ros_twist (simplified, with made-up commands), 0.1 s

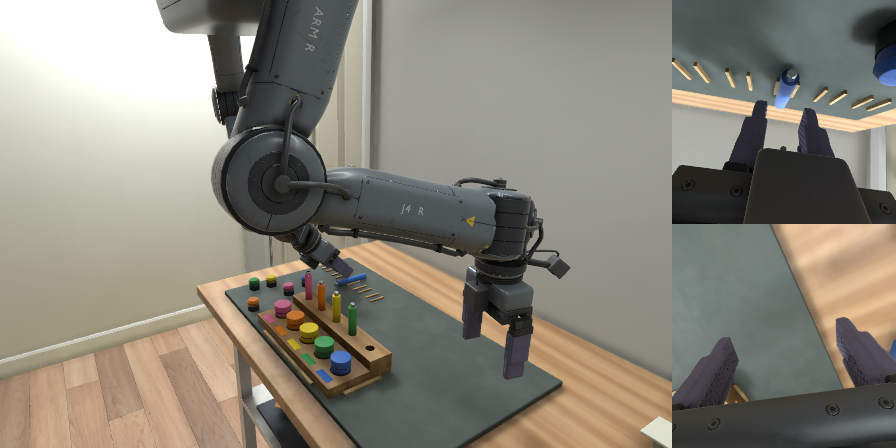R 245 -293 125, 2 0 -100, -26 -97 0, 94. L 290 197 59, 71 1 -71, -2 100 0, 33. Base. Camera -260 -663 527, 50 80 -32, 85 -53 -1

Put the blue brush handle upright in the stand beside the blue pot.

right_twist: {linear: {x: 0.000, y: 0.000, z: 0.000}, angular: {x: 0.00, y: 0.00, z: 0.00}}
right_gripper: {position: 0.094}
left_twist: {linear: {x: 0.000, y: -0.009, z: -0.075}, angular: {x: 0.00, y: 0.00, z: 0.00}}
left_gripper: {position: 0.033}
cmd_vel: {linear: {x: 0.000, y: 0.000}, angular: {z: 0.00}}
